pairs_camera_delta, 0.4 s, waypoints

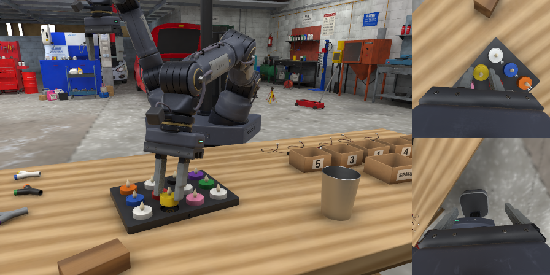R -330 -264 973, 0 96 28, -90 -12 42, 110. L -74 107 587, -12 99 3, -90 -12 42, 36. Camera 318, 0 -96 -28

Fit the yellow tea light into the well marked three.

R: position x=+0 y=+0 z=+1 rotation rx=-0.1 ry=+0.0 rz=+0.0 | L: position x=+0 y=+2 z=+1 rotation rx=+2.0 ry=+0.3 rz=-0.9 grip=-10
